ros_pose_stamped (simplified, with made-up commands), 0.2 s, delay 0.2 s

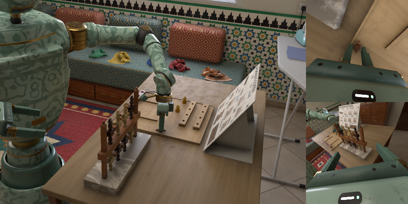R 462 -157 264, 36 88 -33, 93 -38 0, 110. L 471 379 33, 8 -9 -99, -66 74 -12, 27. Base. Camera 1219 -505 752, -60 66 -46, 72 69 6
right_pose: {position: {x: 0.4616, y: -0.1574, z: 0.2636}, orientation: {x: -0.677, y: -0.453, z: -0.481, w: 0.325}}
right_gripper: {position: 0.1100}
left_pose: {position: {x: 0.4707, y: 0.3791, z: 0.0335}, orientation: {x: -0.357, y: 0.932, z: -0.056, w: 0.024}}
left_gripper: {position: 0.0267}
base: {forward: 0.0000, left: 0.0000, turn_left: 0.000}

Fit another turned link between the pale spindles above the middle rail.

right_pose: {position: {x: 0.4619, y: -0.1576, z: 0.2636}, orientation: {x: -0.677, y: -0.453, z: -0.481, w: 0.324}}
left_pose: {position: {x: 0.4699, y: 0.3794, z: 0.0232}, orientation: {x: -0.357, y: 0.932, z: -0.056, w: 0.024}}
